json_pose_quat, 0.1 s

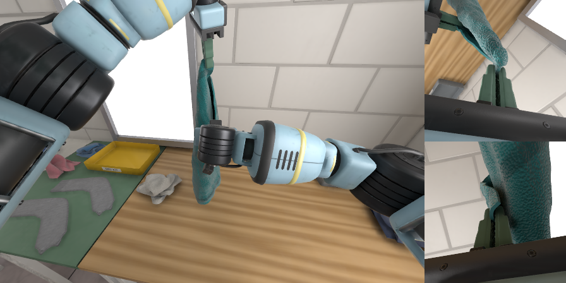R 594 62 1169, 92 12 -38, -13 99 0, 3. L 600 84 1382, 44 1 -90, 81 42 40, 3. Base. Head 8 32. Camera 167 13 1402, 84 12 -53, 14 -99 0
{"right": {"position": [0.594, 0.062, 1.169], "rotation": [0.557, -0.053, 0.828, 0.034], "gripper": 0.003}, "left": {"position": [0.600, 0.084, 1.382], "rotation": [0.189, 0.522, 0.822, 0.124], "gripper": 0.003}, "base": [0.000, 0.000, 0.000], "head": [0.141, 0.559]}

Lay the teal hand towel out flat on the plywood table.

{"right": {"position": [0.596, 0.057, 1.171], "rotation": [0.557, -0.068, 0.827, 0.028], "gripper": 0.001}, "left": {"position": [0.601, 0.086, 1.381], "rotation": [0.188, 0.550, 0.802, 0.136], "gripper": 0.000}, "head": [0.142, 0.559]}
